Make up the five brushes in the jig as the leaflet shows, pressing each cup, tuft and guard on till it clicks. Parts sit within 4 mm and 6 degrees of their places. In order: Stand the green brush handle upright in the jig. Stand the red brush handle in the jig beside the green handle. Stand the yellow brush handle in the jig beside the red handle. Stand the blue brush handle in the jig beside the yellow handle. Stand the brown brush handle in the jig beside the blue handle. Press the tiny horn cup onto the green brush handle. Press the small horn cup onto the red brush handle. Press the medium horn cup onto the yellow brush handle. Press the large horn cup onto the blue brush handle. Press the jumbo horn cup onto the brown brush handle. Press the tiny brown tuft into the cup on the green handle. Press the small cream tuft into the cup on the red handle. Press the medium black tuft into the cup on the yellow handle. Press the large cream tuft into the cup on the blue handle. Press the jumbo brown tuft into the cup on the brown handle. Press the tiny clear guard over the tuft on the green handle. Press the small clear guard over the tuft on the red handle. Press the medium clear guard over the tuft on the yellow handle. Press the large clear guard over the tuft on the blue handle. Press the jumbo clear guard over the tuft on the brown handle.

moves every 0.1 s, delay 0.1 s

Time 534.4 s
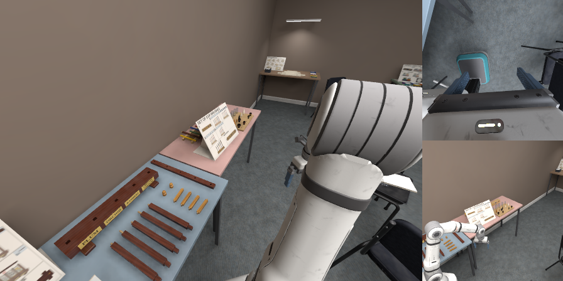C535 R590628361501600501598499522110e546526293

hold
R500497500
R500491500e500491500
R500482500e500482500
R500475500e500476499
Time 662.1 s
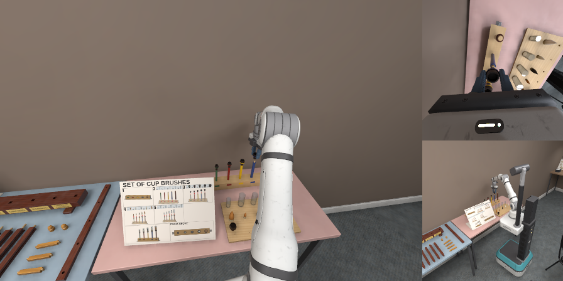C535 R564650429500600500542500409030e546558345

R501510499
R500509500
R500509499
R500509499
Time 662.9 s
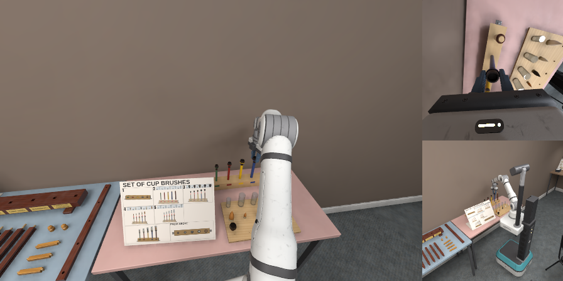C535 R564657429500600499542499409030e547561347

R500511499
R500510500
R500505500
R500500500
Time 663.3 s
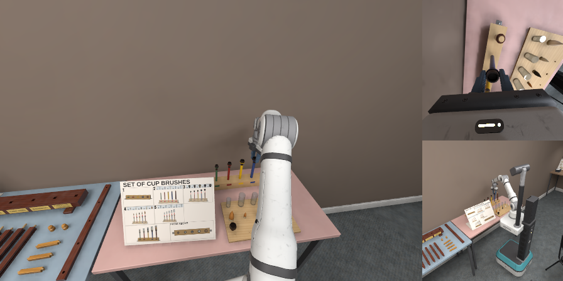C535 R564657430500600500542499409030e547561348

R500497499
R500496499
R500496499
hold
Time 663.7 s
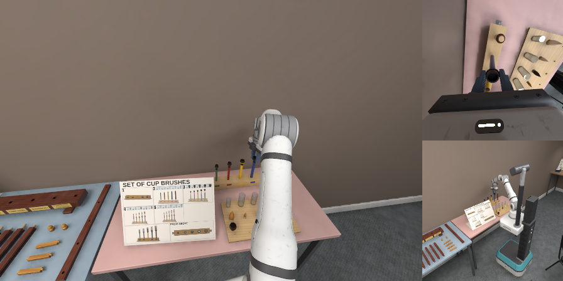C535 R564656429500600499543499409030e547560347

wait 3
R500501500
R500503500500500500511
hold
R500502499
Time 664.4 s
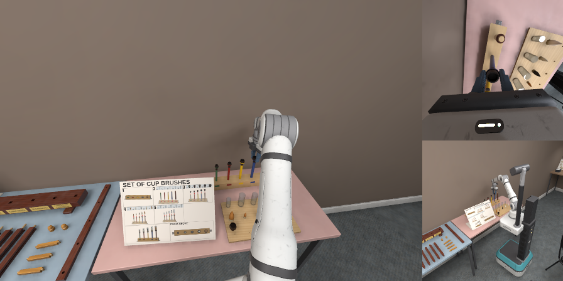C535 R564656429500600499543499409037e547561347

hold
hold
hold
R500488499500500500510
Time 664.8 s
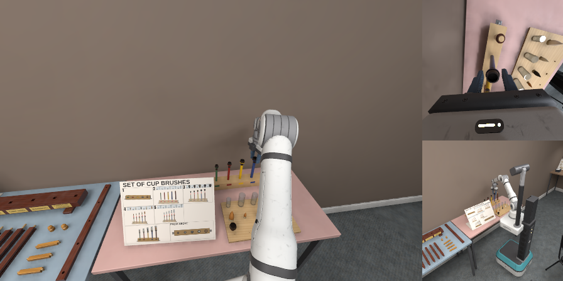C535 R564657429500600499543499409041e547561347

R498478495
R491476480500495500500
R482485463500490500500
R475494449500487500500
